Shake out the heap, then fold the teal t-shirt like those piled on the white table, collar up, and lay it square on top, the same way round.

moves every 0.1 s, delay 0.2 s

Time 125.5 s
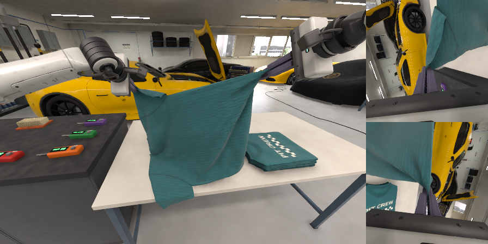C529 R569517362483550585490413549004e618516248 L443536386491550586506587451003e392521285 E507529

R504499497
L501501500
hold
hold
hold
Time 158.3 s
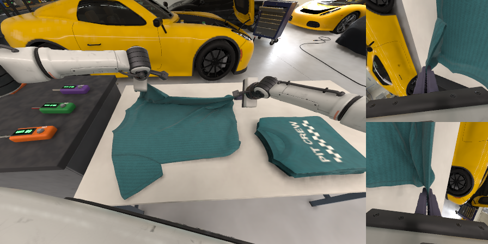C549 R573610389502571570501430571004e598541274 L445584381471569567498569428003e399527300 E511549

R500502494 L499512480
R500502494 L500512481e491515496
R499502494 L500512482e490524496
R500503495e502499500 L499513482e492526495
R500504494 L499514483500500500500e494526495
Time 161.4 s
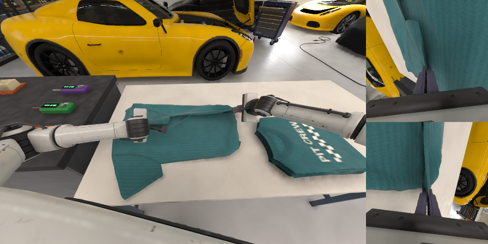C549 R573620377502571570501430571004e605544268 L444619348472570566498568427003e390567286 E511549

R500503497 L501505499498505494500
R500502497 L500504500497505495500
R500502497 L500504500497505495500
R500503498500500500514 L501503500497504495515
L500502499498502497500
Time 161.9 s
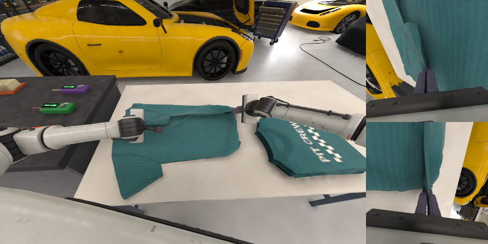C549 R573621375502571570501430571004e606545268 L444621347482574565498565424003e384564282 E511549

L500500500499501499500
hold
hold
hold
L499500500
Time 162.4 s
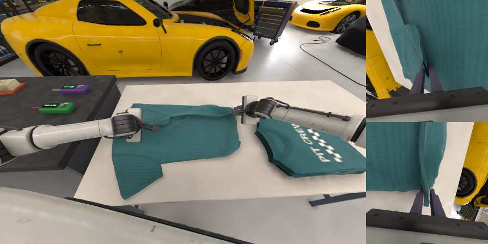C549 R573622375502571570501430571018e606545268 L444621347487576563498564423018e382563280 E511549

R502499498 L496500497
R505497496 L493500494
R509494494 L489498490
R511492493 L485496487
R510490491 L485495488
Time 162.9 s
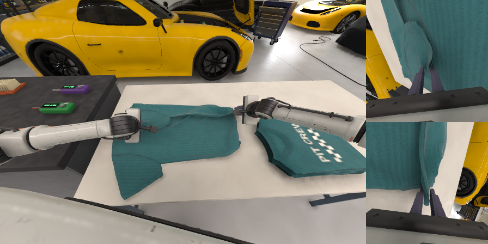C549 R574621374502571570501430571018e608544266 L442621346487576563498564423018e379562278 E511549

R508488491500500500506 L487494492498500499506
R506485492 L490491494496501498500
R504483492500500500510 L492488496495501498511
R502481492 L494485497494502498500
R502480492500500501515 L494482497493502498504
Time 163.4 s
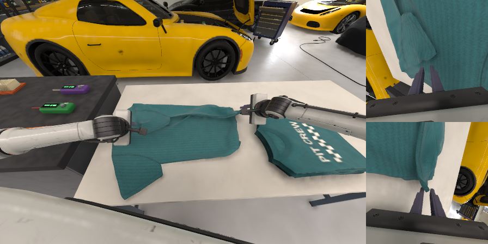C549 R579615369502571570501429571018e614540261 L435617340489579561499561421027e373555272 E511549

R502478492 L494478498493501498500
R502476493499500500504 L496476498494501498504
R501476494 L498476498494501498500
R500478495e503486495 L498477498495501498500
R501483497 L499481499496501499500
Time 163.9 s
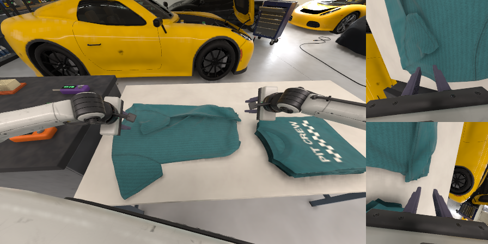C549 R580602365502571570502430571037e618534256 L433606339494586551499551414037e370548270 E511549

R500488498 L500486499497501499500
R500494499 L501493500
hold
hold
hold
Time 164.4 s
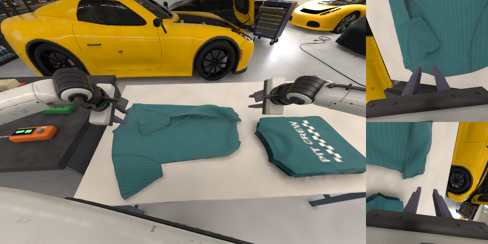C549 R580595364502571570502430571037e618531255 L433598338497589546498546411037e370546270 E511549

B495500500
B483500500
B468500500
B459500500
B461500500
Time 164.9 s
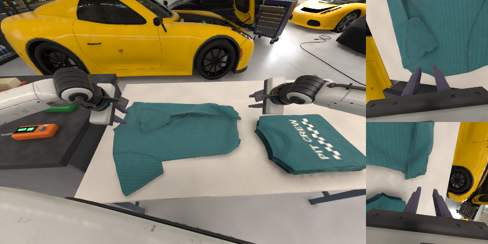C550 R580596364502572570502430572037e618531254 L432599338496589546498546411037e370546270 E511549

B472500500
R500502502500500500500 B488500500
hold
hold
hold
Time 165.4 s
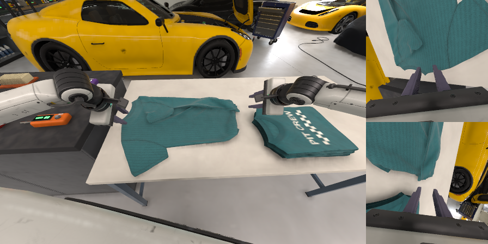C549 R580595364502571570502430571037e618531255 L433598339497589546498546411037e370546271 E511549

hold
hold
hold
R500500499499500500500 L501500499499503501500
L501500498499506501500
R499501498497500500500 L502500497498509502500
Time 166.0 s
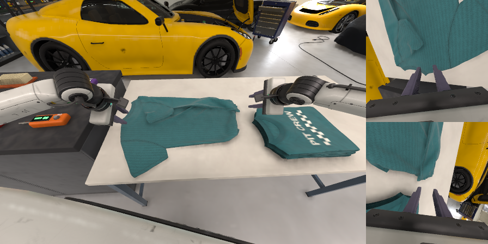C549 R580596364502571570502430571037e618531255 L433598338497589546498546411037e370546270 E511549

R499502497496500500500 L503500496496513503503
R499502496496500500500 L504500495496516504500
R499502496495500500500 L504500494496517504500
R499502496495500500500 L504500493495518504500
R498502496495500501500 L503501493495518504500
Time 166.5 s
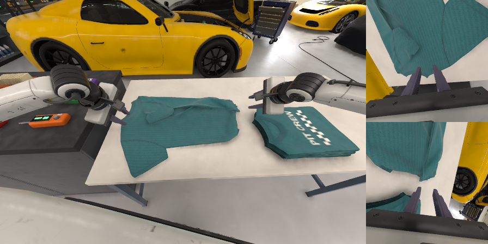C549 R579596362502576565502435576037e617530256 L434599336502591541475540412040e369545270 E511549

R498503495495500501500 L504501493495518504500
R499502495495500500500 L504500493495518504500
R499502496495500500500 L504500493495518504500
R499503496495500500500 L503500492496517504500
R498503496495500500500 L503500492496517504500
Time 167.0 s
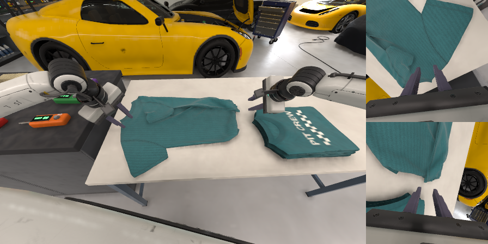C549 R579597360502581558502442581037e616528258 L436599333507595531443529423040e370545271 E511549

R498502495495500500500 L503500492495518504500
R498502496495500500500 L504501492495518504500
R499503496495500500500 L503501492495518504503
R499503496495500500500 L503501492495518504500
R498503495495500500500 L503500491495518504500
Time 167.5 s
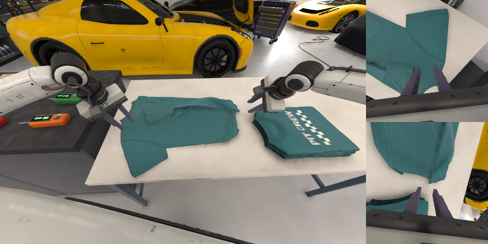C549 R578599357502587550502450587037e614528260 L438599328508598520419518444040e371545273 E511549

R498503496495500501500 L502500491495517504500
R499503496495500500500 L503500491496517504500
R499503495495500500500 L503500492496518504500
R498503495495500500500 L502500491495518504500
R498503496495500500500 L502501491495518504500
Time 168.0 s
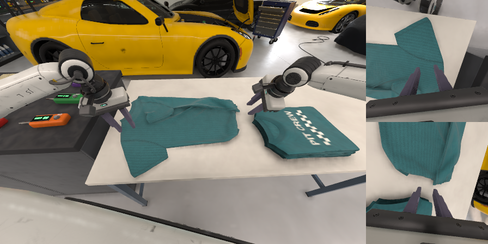C549 R577601355501591542502458591037e612528262 L439599323505599509404508473043e374547278 E511549

R498504495495500500500 L502501491496518504500e506498508
R499504495496500500500 L503500491497518503500
R499504495496500501500 L503500492498518501500
R499503496495500500500 L503501492499518500500
R498503496495500500500 L503501492500519500500
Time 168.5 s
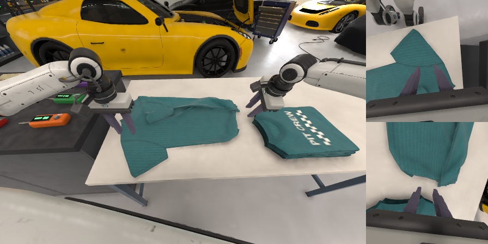C549 R576603352501594534502466594037e610528264 L441599319500600501400500508043e377547281 E511549

R498504496496500500500 L503502491500519500500
R498504496496500500500 L504502491500519500500
R498504495496500500500 L504503491500518500500
R498503496496500500500 L503504491500518500500
R499504496496500500500 L503504491500519500500
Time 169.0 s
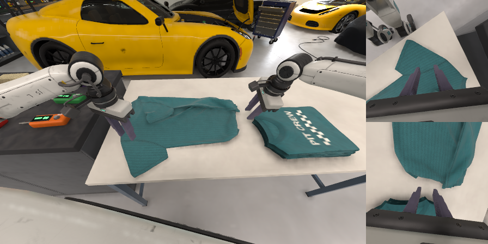C549 R575605350501597525502475597037e608528267 L443600314500600500409500542043e376547280 E511549

R498504496496500500500e495498504 L503504490499519500500
R498504496496500500500 L503505490499519500500
R498504496496500500500 L503505490500519500500
R498505495496500500500 L503505490500518500500
R498505495496500500500 L504506490500518500500
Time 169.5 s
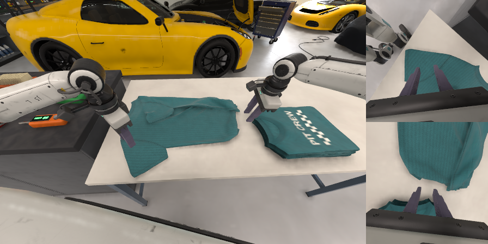C549 R574606348501598518502482598037e605528269 L444602309500600500430500572043e376548280 E511549

R498504496496500500500 L504506490500519500500
R498504496495500500500 L503506489500519500500
R498505496495500501500 L503507489500519500500
R498506496496500501500 L503507489500519500500
R498506496496500500500 L504506489500518500500
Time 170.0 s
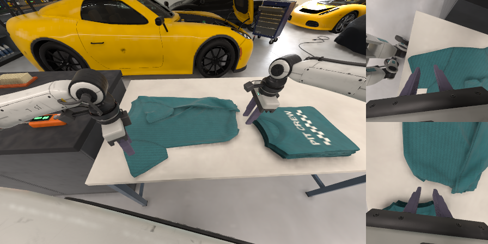C549 R573609345500600510502490600037e603530271 L446605303500600500460500591043e376549279 E511549

R498505496496500500500 L504506488499518500500
R498504496496500500500 L503507489499517500500
R499504496497500500500 L503506491500515500500
R499503497498500500500 L502504493500512500500
R499502498498500500500 L502503495500508500500e499498500
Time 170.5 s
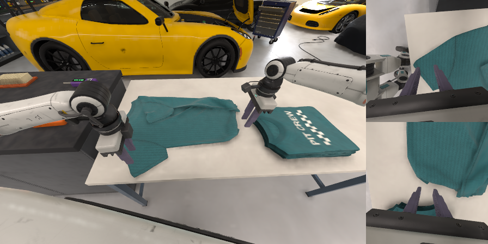C549 R572612343500600502502498600037e600531273 L448609297500600500492500600043e376550279 E511549

L501502497
L500500499500501500500
hold
hold
hold
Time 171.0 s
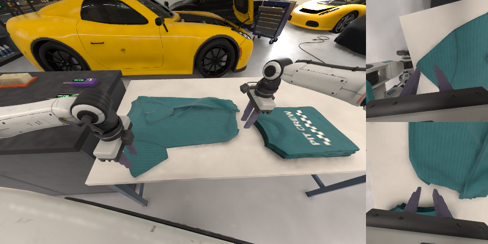C549 R572613342500600500502500600037e599532274 L449610295500600500503500600043e376550279 E511549

hold
L500500501
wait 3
R500501499500502500500
R500502498500505500500 L500501499
R501503497500508500500 L501503499
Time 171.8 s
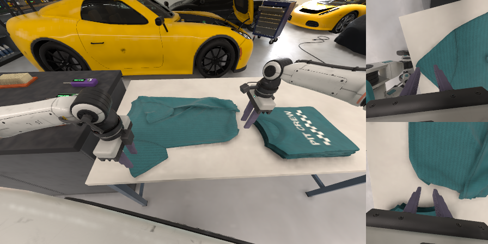C549 R572613342500600500503500600037e600532274 L449610295500600500503500600043e376550279 E511549

R501504496500510500497 L502505498
R500506496500512500500 L502506498
R500507496500514499500 L501508497
R500508497500514499500 L501509498
R500508498500514500496e500500500 L501510498500500499500
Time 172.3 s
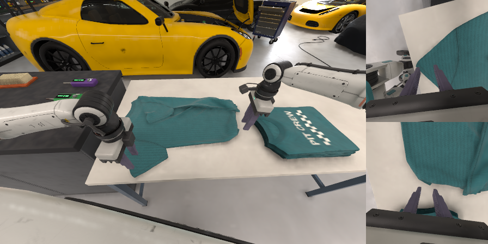C549 R572615341500600500521500598037e601533273 L449612295500600500503500600043e376551279 E511549

R500509499500514500500e498500502 L501510498
R500509499500514500500 L501511499
R499510500500512500500 L500512499
R498511501500509500500 L500513499
R495511502500506500500 L500514499
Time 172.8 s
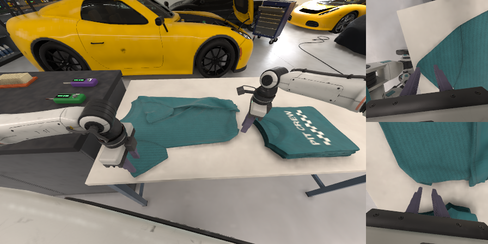C549 R572619340500600500546500589030e601534273 L450618294501600500503500600043e376553278 E511549

R494511503500504500500 L500513500
R494509503500503500500 L500511500
R496506502500502500500 L500507500
R498503501 L500503500
hold
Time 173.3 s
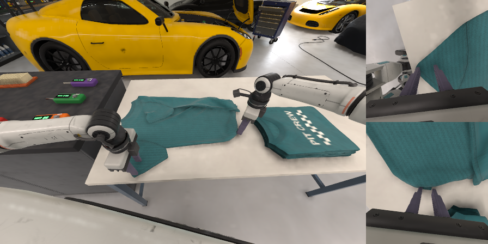C549 R569625341501600500554500584030e598537275 L450625293501600500503500600043e376555277 E511549

hold
hold
L500501500
R500501500
R500503500 L500501500
R500504500 L500501500
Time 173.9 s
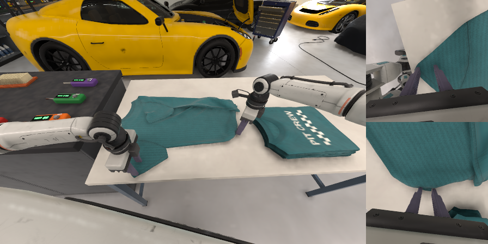C549 R569626341501600500555500584030e598537275 L450625293501600500503500600043e376555277 E511549

R500504500 L500502500
hold
hold
L500502500
hold
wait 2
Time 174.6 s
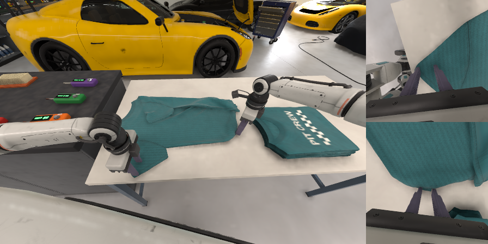C549 R569626341500600500555500584030e597538275 L450626294501600500503500600043e376556277 E511549

hold
hold
hold
R500504500500500500492 L500502500500499500490
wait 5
R501504500500501499492 L500502500500500500490
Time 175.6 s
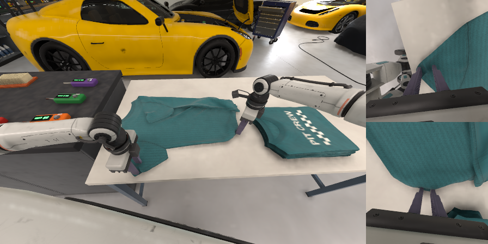C549 R569626341500600500554500584023e598538275 L450626294501600500502500600033e376556277 E511549

hold
L500502500499500501497
hold
R501504499500500500493 L500502501500500500490
hold
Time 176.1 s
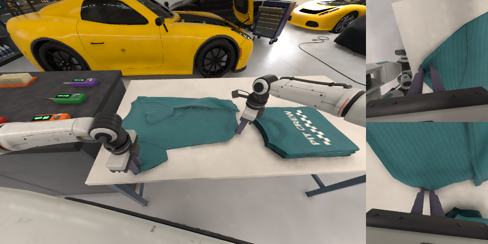C549 R569626341500600500555500583016e597538275 L450626293500600500502500600020e377556278 E511549

hold
L499503500
R501504500499500499495 L499503500500500500494
L499502500500500500494
hold
R501505499
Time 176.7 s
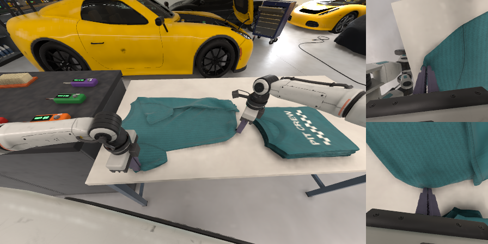C549 R569626342500600500555500583003e597538275 L450626294501600500502500600004e376556277 E511549

L500503500
R501504499
hold
hold
L500502500
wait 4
R501505499 L500503500
hold
hold
hold
R501504499 L500502500
hold
hold
L500503500
hold
R501505500
L499502500
hold
L500503500
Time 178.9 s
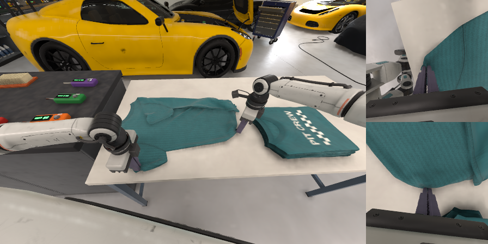C549 R569626342500600500555500583003e597538275 L450626294501600500502500600004e376556277 E511549

R501504499
hold
hold
hold
L500502500
hold
R501505499
hold
L500503500
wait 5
R501504499 L500502500
hold
hold
R501505499 L500503500
hold
hold
hold
L500502500
hold
hold
R501504499 L500503500
hold
hold
R502503498500498500500 L500502500
R504502497500497500500
R507500495499495499500 L500501500
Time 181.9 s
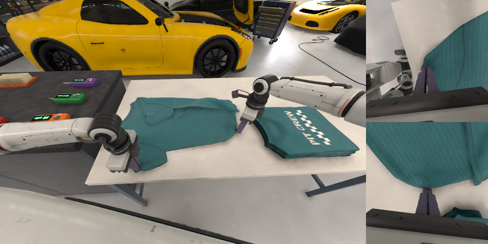C549 R569626341500600501554500584003e598538275 L450626293501600500502500600004e376556277 E511549

R509498493499493499500
R509496491500492500500 L500500500
R509494491500491500500 L500499500
R508494490500490500500 L500499500
R507495489499490500500 L499498500
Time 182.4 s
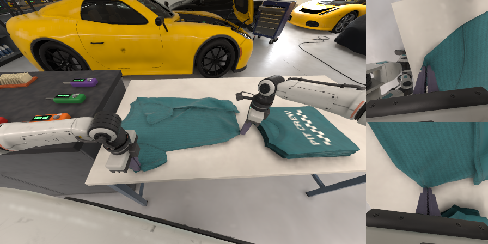C549 R573624337500600500543500590003e603536271 L450625293501600500502500600004e376556277 E511549

R506495489499489500500
R505495489500487500500 L500499500
R505496488500487500500 L500499500
R505496487500487500500e510494490
R505496487499487500500e508494492 L500499500
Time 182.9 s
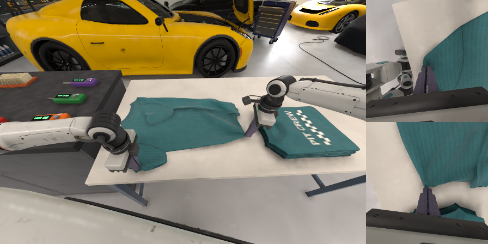C549 R576622331500600500522500598003e609535266 L450625293501600500502500600004e376555277 E511549

R503497486499487500500e509495490 L500499500
R502498487500487500500 L500499500
R502498488500489500500
R501498491499492500500
R501499494499495500500
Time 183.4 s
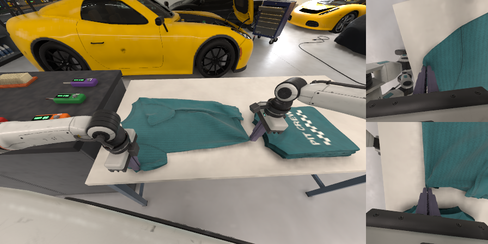C549 R578620324500600500499500600003e614532261 L450624293501600500502500600004e376555277 E511549

R500500497500497500500
L500500500
hold
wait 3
R500498500 L500497501
R500494501 L500493502
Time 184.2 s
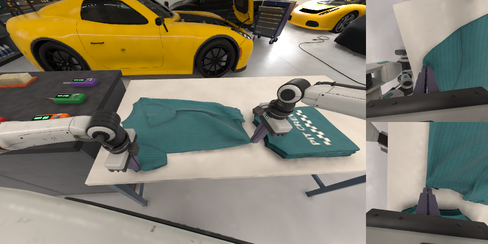C549 R578620322500600500493500600003e615532260 L450624293501600500502500600004e376555277 E511549

R499490502500501500500 L500488503
R499487503 L500484505
R499485504500501500500 L501481507
R499484504500501500500 L501480507
R499484505500501500500 L500480508
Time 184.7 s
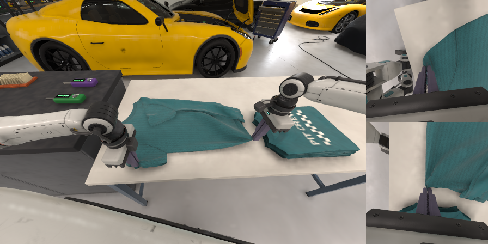C549 R578614324500600500495500600003e614530260 L450617296501600500502500600004e376553278 E511549

R499483506500501500500 L500480509
R499484505500502500500 L500481510
R499484505 L501483510
R500484506500501500500 L501483511
R500485507500501500500e496492503 L500484511
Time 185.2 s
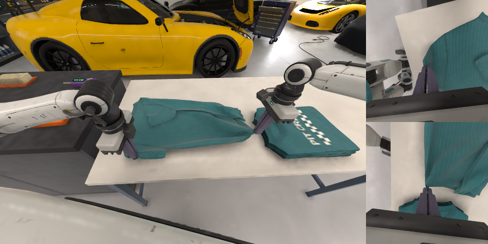C549 R577605326500600500497500600003e613527261 L450606300501600500502500600004e378550281 E511549

R500486506500501500500e496491503 L500485511
R500485507500501500500 L501485512
R500485507 L501486513
R500486507500501500500 L501486514
R500486508 L500486515
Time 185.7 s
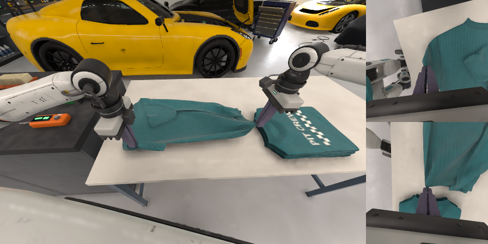C549 R577597330500600500499500600003e611524263 L450599307501600500502500600004e380548285 E511549

R500486509 L501487516
R500486509 L501488516e507492508
R500486509500501500500 L501488517e505488507
R501487509 L500488518e504488506
R501487510 L501489518e506488507
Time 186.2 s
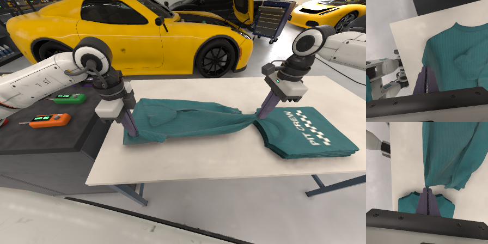C549 R577590335500600500501500600003e607521266 L451591316501600500502500600004e383544288 E511549

R500487510 L501490519e508488508
R500487510501501500500 L501490520e507489507
R500489510 L501491519e506489506
R501490509500501499500 L501493517e507489506
R501493506 L500495514e506493505
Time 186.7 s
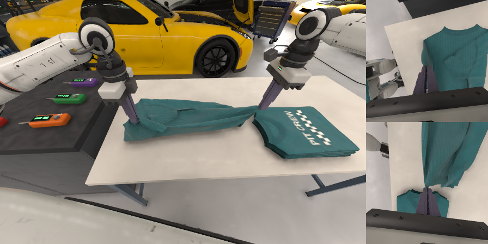C549 R577583340500600501502499600003e603518269 L451586326501600500502500600004e387538292 E511549

R500495505 L500497510e505496504
hold
L500499501
hold
hold
